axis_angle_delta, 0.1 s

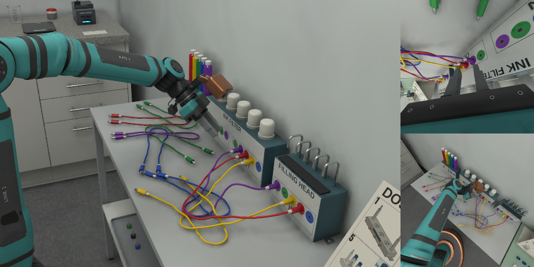R 663 168 118, 55 -45 -70, 63 78 0, 26. Camera 240 -906 710, 29 84 -46, 95 -32 2

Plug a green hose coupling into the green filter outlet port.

position: -1.3 6.8 -1.6; rotation: 0.05 0.08 -1.00 12.1
